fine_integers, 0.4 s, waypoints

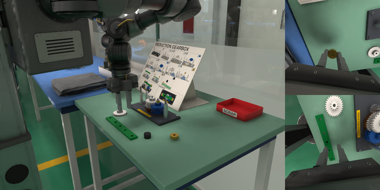R 284 -71 885, 0 0 -100, 100 -9 0, 30. L 421 235 893, 0 0 -100, -49 -87 0, 28. Base. Camera -143 -775 1220, 56 76 -33, 80 -60 -5
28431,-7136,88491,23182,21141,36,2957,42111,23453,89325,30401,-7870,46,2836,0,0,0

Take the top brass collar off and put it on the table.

41431,-8412,92166,23205,21146,-3,2957,42156,23377,89349,30411,-7872,35,0,18,0,3
